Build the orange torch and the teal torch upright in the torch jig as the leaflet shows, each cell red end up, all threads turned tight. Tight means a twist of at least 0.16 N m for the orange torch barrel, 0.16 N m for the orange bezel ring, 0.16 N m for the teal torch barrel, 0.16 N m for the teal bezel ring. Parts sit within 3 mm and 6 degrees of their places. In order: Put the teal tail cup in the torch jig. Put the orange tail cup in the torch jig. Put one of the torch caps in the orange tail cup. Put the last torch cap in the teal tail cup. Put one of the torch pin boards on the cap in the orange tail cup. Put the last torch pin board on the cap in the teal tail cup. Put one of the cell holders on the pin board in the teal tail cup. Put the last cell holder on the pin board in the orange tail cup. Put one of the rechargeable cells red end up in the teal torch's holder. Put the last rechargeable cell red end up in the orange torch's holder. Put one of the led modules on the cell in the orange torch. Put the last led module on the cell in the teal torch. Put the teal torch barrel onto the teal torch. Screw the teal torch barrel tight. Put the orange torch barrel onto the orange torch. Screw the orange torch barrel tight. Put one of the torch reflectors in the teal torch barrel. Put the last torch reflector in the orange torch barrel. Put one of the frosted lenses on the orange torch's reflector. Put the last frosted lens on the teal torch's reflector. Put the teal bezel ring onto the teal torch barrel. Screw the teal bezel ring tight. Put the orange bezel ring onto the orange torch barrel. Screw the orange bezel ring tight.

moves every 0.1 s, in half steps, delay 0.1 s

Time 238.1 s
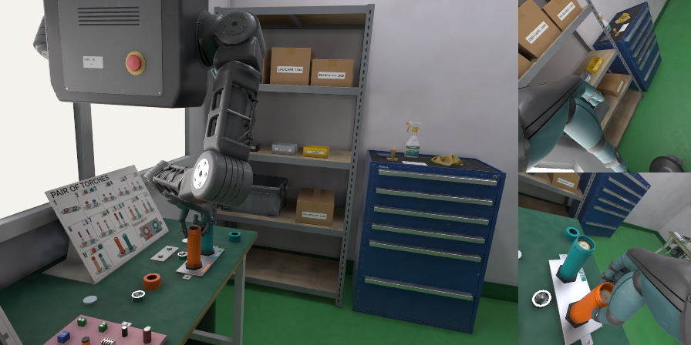C513 R455609502500600500587500550036t515519624i524569625m505571625r490543555e486543416 L446493632500600500424500436096t515512623i521394624m504394625r487393622e396502557

Rt500497499i500505500m500505500e518506511
Rt500492500i500511500m500511500r500499504
R500500500500496500500m501507500r500499505
R500500500500466500500t500497500i500506500r500499505
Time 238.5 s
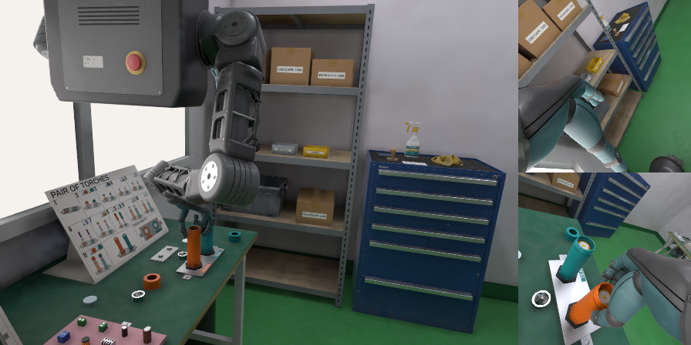C513 R455609502500600500587500550050t514513624i524578625m505579625r490542557e488544418 L446493632500600500424500436096t515512623i521394624m504394625r487393622e396502557

R499500502500426500500r500499506e584490489
R502500501500402500500t501502500r500499505
R498500499500394500500r500499504
R498500501500392500500e642474535
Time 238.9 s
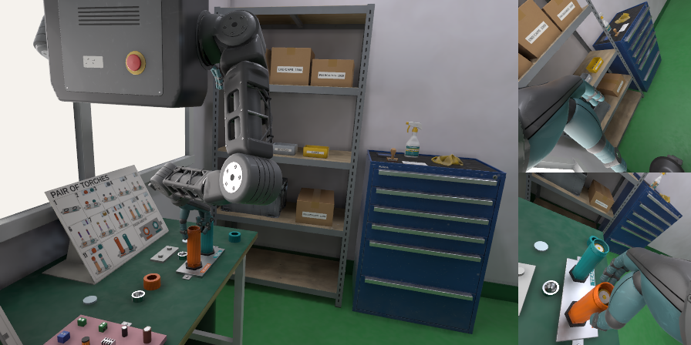C513 R455609502500600500558500581054t515512624i524581625m506581625r490541564e502542417 L446493632500600500424500436096t515512623i521394624m504394625r487393622e396502557

R498500501500392500500
R500500500499392502500r500500501
R498498499499392502500e623460588
R500498500499396502500
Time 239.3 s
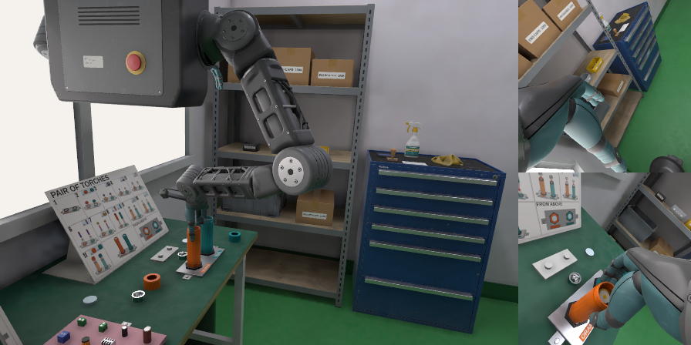C513 R454610502501600500486500599053t515513624i524581625m506581625r490540566e529536426 L446493632500600500424500436096t515512623i521394624m504394625r487393622e396502557

R500498500499402502500
R498498499499408502500
R498500499499412502500
R500500500498414501500
